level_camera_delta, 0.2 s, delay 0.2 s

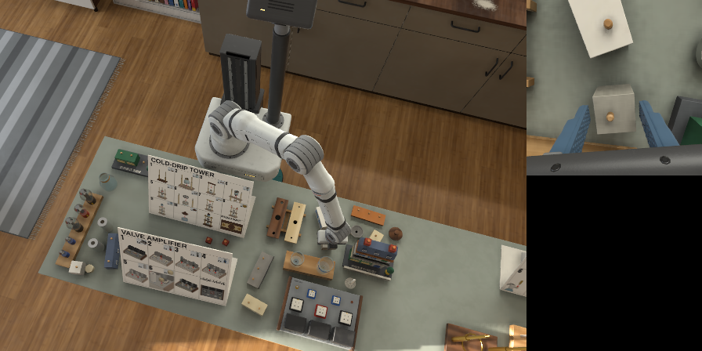R 308 1667 435, 0 100 7, 100 0 0, 56. Base. Camera 2474, 2 92 40, 100 -3 0

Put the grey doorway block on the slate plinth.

R500505500500500500448 B500500500
